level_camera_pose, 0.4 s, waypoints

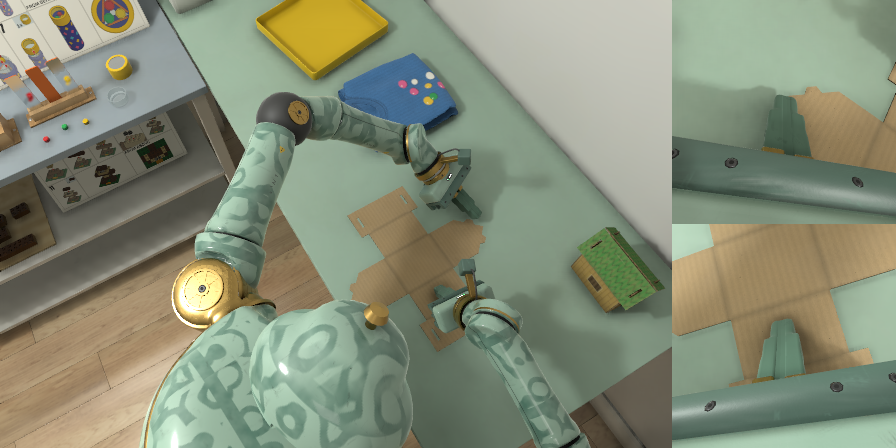R 155 1041 353, -26 79 56, 91 0 42, 0. L 236 1031 524, 67 60 -43, -55 1 -84, 0. Base. Camera 1058, -5 90 44, 100 5 0
R539760338474579556591500542000 L559758381567560457445501416000 B500500500

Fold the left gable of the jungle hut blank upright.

R539762338474579556591500542000 L560758381566561457445501416000
